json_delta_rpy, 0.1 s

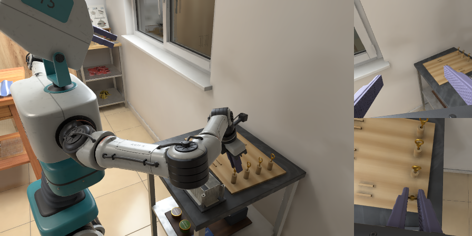R 535 -395 90, 36 -8 -93, -22 -98 0, 19. L 376 251 464, 78 -46 -42, -51 -86 -1, 128. Base. Camera -84 -820 719, 53 68 -50, 79 -61 0

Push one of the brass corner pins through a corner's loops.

{"right": {"position": {"x": 0.3, "y": 0.0, "z": 12.7}, "grip": 0.00}}
